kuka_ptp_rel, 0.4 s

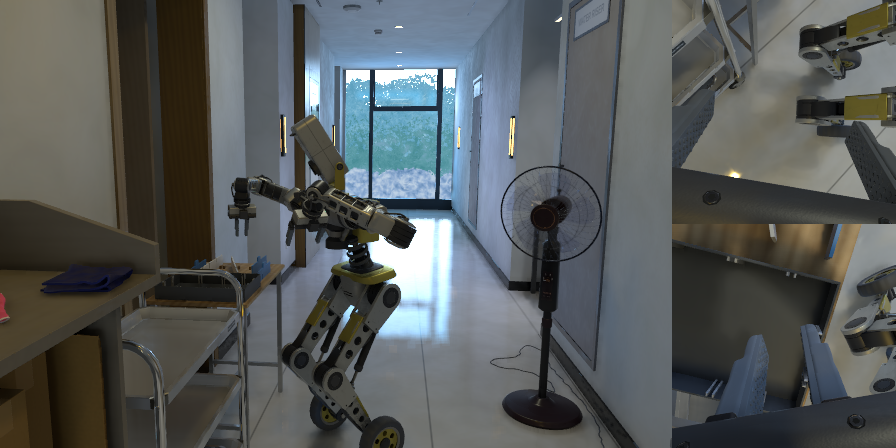R joints 143 77 -127 133 103 -105 157, 287 -335 923, -5 -20 -98, -96 27 0, 26. L joints 75 72 -50 125 124 -89 -40, 310 189 974, -7 -54 -84, -99 14 -1, 99. Torso joints 289. Base. Camera 1281 1744 1312, -57 -81 -15, -81 58 0

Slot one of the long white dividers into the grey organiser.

R: PTP_REL {A1 -0.18, A2 -0.38, A3 0.03, A4 -0.15, A5 0.07, A6 0.27, A7 0.12}
L: PTP_REL {A1 -0.11, A2 0.33, A3 0.12, A4 0.14, A5 0.17, A6 0.02, A7 -0.16}
SET_base({forward 0.0, left 0.0, turn_left -7.63})
